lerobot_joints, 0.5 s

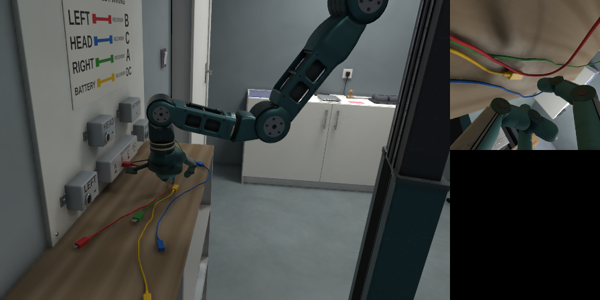R joints -27 26 77 -3 -105 113, 482 99 45, 4 -68 -73, 5 -73 68, 40, tips 0 29 107, 24 14 152, -24 14 152. Torso joints 792. Base. Camera 128 901 455, 25 -91 -35, -96 -28 6
{"j1.pos": -27.2, "j2.pos": 26.2, "j3.pos": 77.2, "j4.pos": -2.7, "j5.pos": -104.7, "j6.pos": 113.0, "grip.pos": 27, "thumb_x.pos": 0.0, "thumb_y.pos": 29.4, "thumb_z.pos": 106.5, "index_x.pos": 24.3, "index_y.pos": 14.0, "index_z.pos": 152.3, "middle_x.pos": -24.0, "middle_y.pos": 13.9, "middle_z.pos": 152.0, "t1.pos": 792.1, "forward.pos": 0.0, "left.pos": 0.0, "turn_left.pos": 0.0}

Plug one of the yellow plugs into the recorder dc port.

{"j1.pos": -24.6, "j2.pos": 22.0, "j3.pos": 77.8, "j4.pos": -2.7, "j5.pos": -101.0, "j6.pos": 110.6, "grip.pos": 27, "thumb_x.pos": 0.0, "thumb_y.pos": 29.6, "thumb_z.pos": 106.9, "index_x.pos": 24.4, "index_y.pos": 13.6, "index_z.pos": 152.3, "middle_x.pos": -23.9, "middle_y.pos": 13.4, "middle_z.pos": 151.9, "t1.pos": 792.2, "forward.pos": 0.2, "left.pos": 0.0, "turn_left.pos": 0.0}
